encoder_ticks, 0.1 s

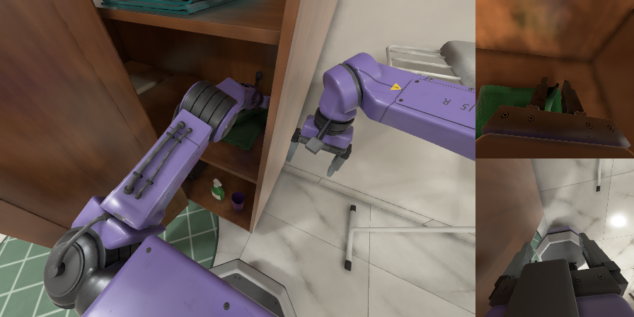R joints 125 16 75 90 91 106 -146, 458 0 672, 0 0 -100, 0 -100 0, 94. L joints 118 -9 -20 60 103 -24 104, 814 247 586, 84 -14 -53, -14 -99 4, 30. Torso joints 305. Camera 119 36 1018, 57 30 -76, 47 -88 0
3475,2234,2900,3066,3078,3248,390,94,3386,1949,1821,2727,3223,1776,3233,30,305

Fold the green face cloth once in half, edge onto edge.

3475,2234,2900,3067,3078,3248,391,94,3410,1943,1809,2721,3164,1745,3310,30,306
